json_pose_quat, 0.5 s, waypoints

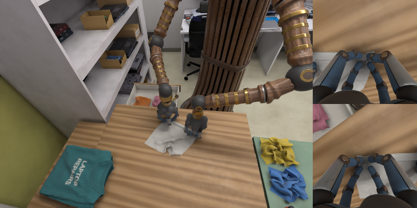R 591 48 799, 0 1 -100, 59 81 1, 27, tips 0 -21 179, 25 1 179, 2 26 180, -22 0 179. L 542 241 799, 1 -1 -100, -86 51 -1, 26, tips 0 20 179, 24 -1 179, 2 -25 179, -23 0 179. Base. Camera 1010 542 1699, -38 -55 -74, -74 66 -11
{"right": {"position": [0.591, 0.048, 0.799], "rotation": [0.001, 0.310, 0.951, 0.003], "gripper": 0.027, "thumb": [0.000, -0.021, 0.179], "index": [0.025, 0.001, 0.179], "middle": [0.002, 0.026, 0.180], "ring": [-0.022, 0.000, 0.179]}, "left": {"position": [0.542, 0.241, 0.799], "rotation": [0.002, -0.495, 0.869, -0.004], "gripper": 0.026, "thumb": [0.000, 0.020, 0.179], "index": [0.024, -0.001, 0.179], "middle": [0.002, -0.025, 0.179], "ring": [-0.023, 0.000, 0.179]}, "base": [0.000, 0.000, 0.000]}

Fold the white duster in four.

{"right": {"position": [0.591, 0.047, 0.795], "rotation": [0.002, 0.308, 0.951, -0.001], "gripper": 0.018, "thumb": [0.000, -0.011, 0.179], "index": [0.023, 0.000, 0.179], "middle": [0.000, 0.026, 0.179], "ring": [-0.013, 0.000, 0.179]}, "left": {"position": [0.541, 0.242, 0.794], "rotation": [-0.003, -0.491, 0.871, 0.001], "gripper": 0.018, "thumb": [0.000, 0.011, 0.179], "index": [0.018, 0.000, 0.179], "middle": [0.000, -0.026, 0.179], "ring": [-0.015, 0.000, 0.179]}}
